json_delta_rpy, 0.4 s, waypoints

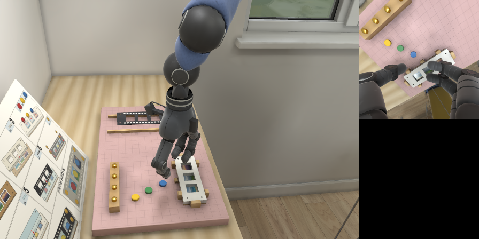R 727 12 952, 0 -1 -100, -42 -91 0, 46, tips 0 -41 168, 15 27 160, -15 27 160. Camera 691 642 1502, 4 -84 -55, -99 -9 6

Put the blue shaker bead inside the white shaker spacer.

{"arm": {"position": {"x": 12.4, "y": 4.5, "z": -5.2}, "rotation": {"roll": 0.3, "pitch": -0.1, "yaw": 13.9}, "grip": 0.18, "thumb": {"thumb_x": 0.0, "thumb_y": 13.0, "thumb_z": -9.1}, "index": {"index_x": 0.0, "index_y": -6.3, "index_z": -0.1}, "middle": {"middle_x": 0.0, "middle_y": -6.3, "middle_z": -0.1}}}
